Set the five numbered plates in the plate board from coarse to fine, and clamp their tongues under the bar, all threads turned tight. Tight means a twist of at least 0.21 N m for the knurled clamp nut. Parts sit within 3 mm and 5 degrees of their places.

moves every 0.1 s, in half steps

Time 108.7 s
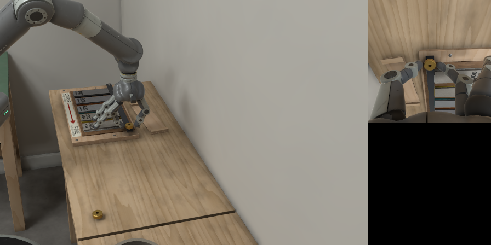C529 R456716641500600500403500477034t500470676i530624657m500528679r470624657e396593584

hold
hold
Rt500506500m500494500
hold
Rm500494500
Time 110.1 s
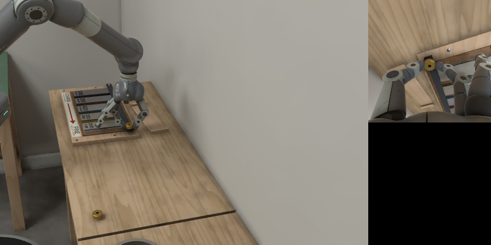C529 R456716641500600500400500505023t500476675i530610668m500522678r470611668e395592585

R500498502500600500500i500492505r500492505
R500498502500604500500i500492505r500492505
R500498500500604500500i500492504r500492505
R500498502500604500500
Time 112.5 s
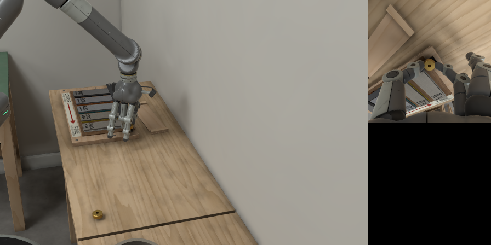C529 R455716641500600501468501405023t500475676i530594676m500522678r470596676e379586627

R500500500498610500500e488508534
R500500500500608500500
R500498500500604500500
R500498500500586500500
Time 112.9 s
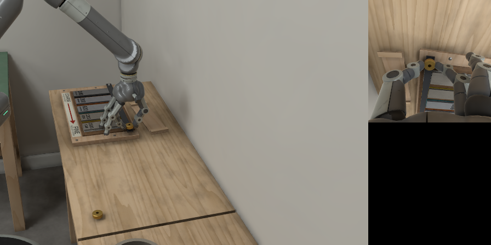C529 R455716641500600500405500468023t500476676i530594676m500522678r470596676e376588635

R500500500500560500500
R500500500500532500500
hold
hold
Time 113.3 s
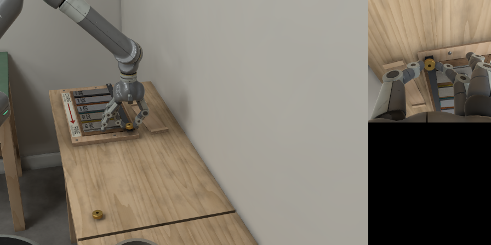C529 R455716641500600500401500489023t500476676i530594676m500522678r470596676e375590638

Rt500509497m500486495
Rt500503499m500495499
Rt500499500m500501500
Rt500498500m500502500
Rt500497500m500503500
Rt500496500m500503500
Ri500504498m500503500r500504498
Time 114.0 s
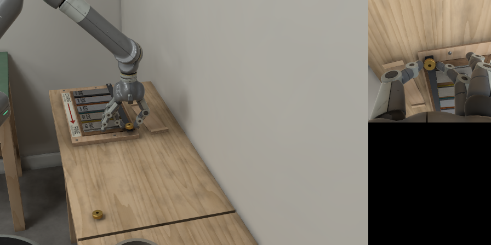C529 R456716641500600500401500488031t500472676i530594676m500526679r470596676e375590638

Rt500498500i500514493r500514492
Ri500517491r500517490
Ri500520488r500516490
R500498500500496500500i500514491r500516489
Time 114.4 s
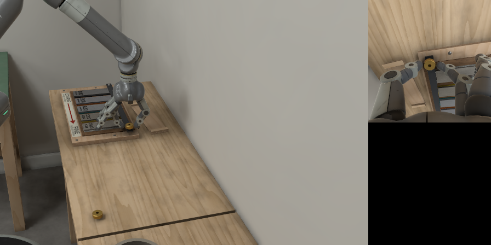C529 R455716641500600500401500488034t500470676i530614665m500528679r470613666e375590638

R500498500500476500500i500511492r500512491
R500500498500452500500i500508494r500508493
R500500498500424500500r500504496
R500500498500402500500i500503497
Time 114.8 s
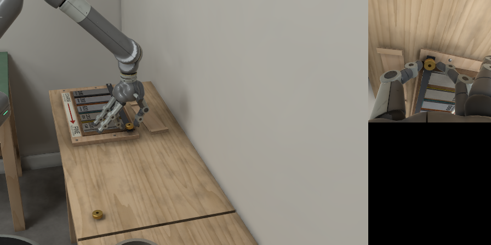C529 R455716641500600500412500453034t500470676i530624658m500528679r470621660e376588634

R500500500500392500500i500501499r500505496
R500498500500390500500r500505496
R500498500500392500500
R500500498500392500500
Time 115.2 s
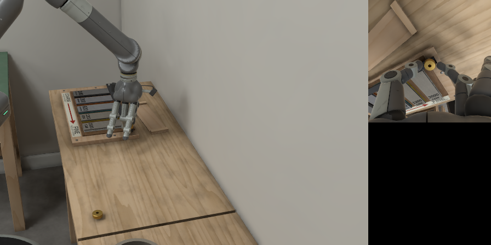C529 R456716641500600500487500401034t500470676i530625657m500528679r470624658e379586626

R500500500500392500500
R500500500500392500500
R500500500500392500500
R500500500500392502500
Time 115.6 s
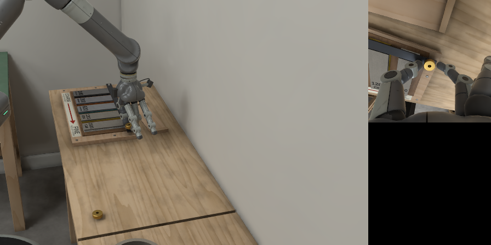C529 R456716641501600499566499425034t500470676i530625657m500528679r470625657e382585618

R500500500500392502500
R502500500502392500500
R500500498502392500500
R500500498500392500500
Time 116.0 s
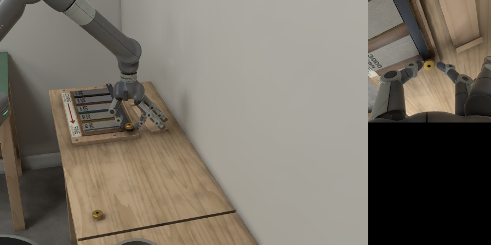C529 R456716641500600500600500500034t500470676i530625657m500528679r470625657e385585611

R500500500500392500500
R500500502500392500500
R500500500500392500500
R498500500498392500500
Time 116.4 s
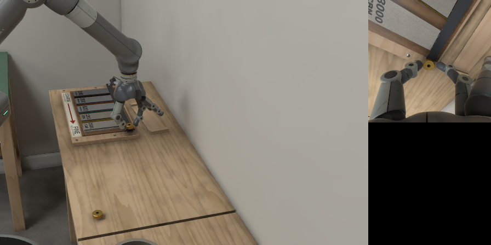C529 R456716642501600500566499575034t500470676i530625657m500528679r470625657e388586604

R500500500498394500500
R500500500500396502500
R500500500500396502500
R500500500500396500500
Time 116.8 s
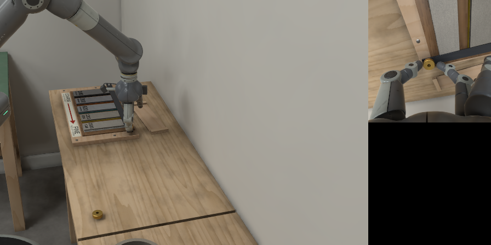C529 R456716642500600500489500599034t500470676i530625657m500528679r470625657e390587597

R498500500500398500500
R498500500500398500500
R500500500500398500500
R500500500500396500500
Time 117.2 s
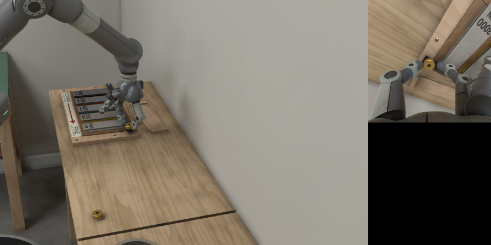C529 R455716642500600500427500569034t500470676i530625657m500528679r470625657e393589591

R500500498500396500500
R500500498500398500500
R500500500500408500500
R500500500500428500500
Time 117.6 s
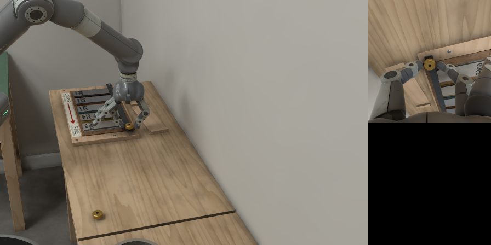C529 R456716641500600500400500498034t500470676i530625657m500528679r470625657e395592585

R500500500500456500500
R500500500500482500500
hold
hold
Rt500504500m500494500
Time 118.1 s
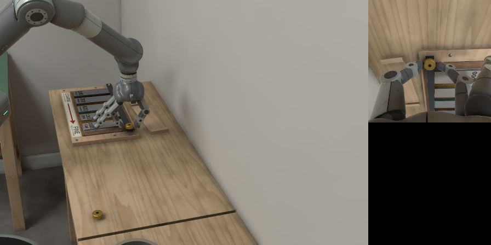C529 R456716641500600500403500477034t500470676i530625657m500528679r470625657e396593584

Rt500505500
Rt500505500m500494499
Rt500505500m500498499
Rt500503499m500494498r500499500
Rt500506498i500495504m500487496r500497503
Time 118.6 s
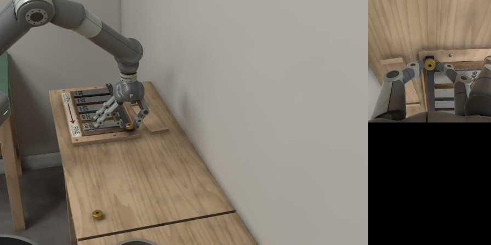C529 R456716641500600500403500478026t500475676i530625657m500524679r470624657e396593584

Rt500510496i500493506m500480493r500493506
Rt500511496i500493506m500480493r500492506
R500498500500504500500t500512496i500492506r500491507
R500498500500524500500i500492506r500492506
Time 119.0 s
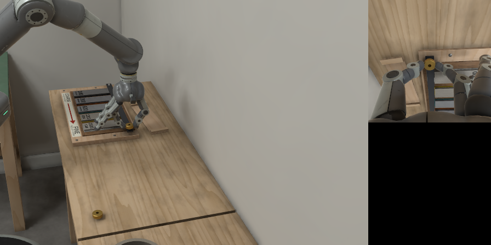C529 R455716641500600500402500478024t500475676i530618663m500523678r470615665e396593584

R500498500500548500500i500492506
R500498500500574500500i500492505m500481493r500499501e495492513
R500500500500594500500i500492505
R500500500500602500500i500492505
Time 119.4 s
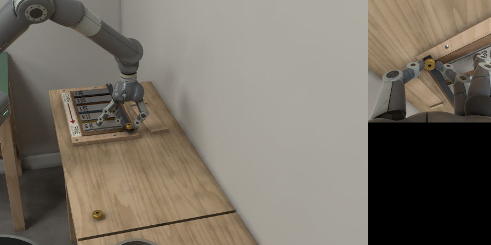C529 R456716641500600500405500533024t500475676i530607670m500522678r470608670e395591587

R500498500500604500500i500492504
R500498500500604500500
R500498500500604500500
R500498502500604500500i500495502r500499500
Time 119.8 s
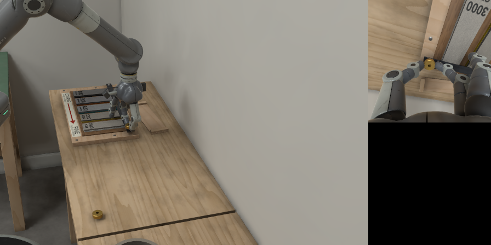C529 R456716641500600500459500591024t500475676i530599674m500522678r470609670e392588593

R500500502500604500500
R500500502500604500500r500499501
R500498502500602500500r500495503
R500498502500604500500
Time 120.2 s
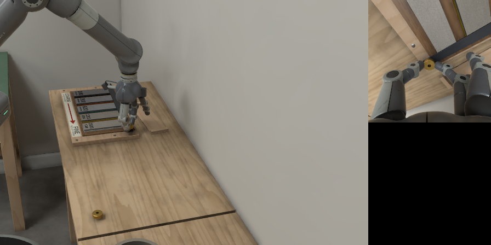C529 R456716641500600500538500593023t500475676i530595676m500522678r470607671e389586600

R500500502500606500500r500498501
R500500502500608500500r500498501
R500498502500610500500
R501498502500610498500
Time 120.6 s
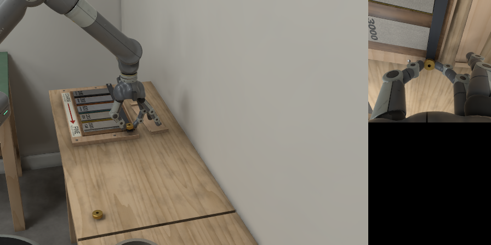C529 R456716641500600500594500533023t500475676i530595676m500522678r470603673e387585607

R501500502500608498500r500498501
R502500500500608500500
R502498500500608500500
R501500502500608500500r500498501
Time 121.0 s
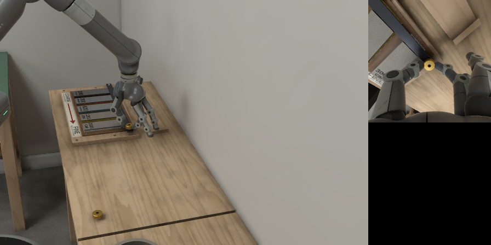C529 R456716641500600500587500451023t500475676i530595676m500522678r470601674e384585614

R501500502500608498500
R502498500500608498500
R502498500500608500500
R501500502500610500500
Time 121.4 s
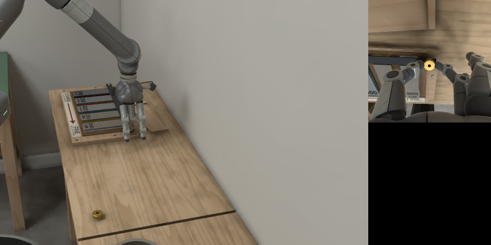C529 R455716641500600500521500402023t500475676i530595676m500522678r470600675e381585622

R502500500500610500500
R502498500500608500500
R502500500500608500500e486508532
R500500500498608500500
